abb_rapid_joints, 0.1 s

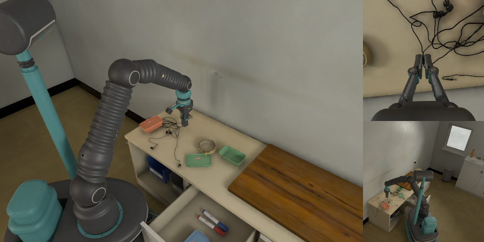R joints -52 32 94 0 54 15, 421 466 449, 0 0 -100, -61 79 0, 4. Torso joints 89. Camera 399 -596 1282, 0 79 -61, 100 -4 -4
MoveAbsJ [-52.3,32.5,94.0,0.0,53.6,14.9], vmax, fine, tool0;
g_MoveTo 3.8;
Set_torso [89.0];

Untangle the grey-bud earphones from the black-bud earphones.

MoveAbsJ [-52.0,32.4,94.1,0.0,53.7,13.1], vmax, fine, tool0;
g_MoveTo 1.1;
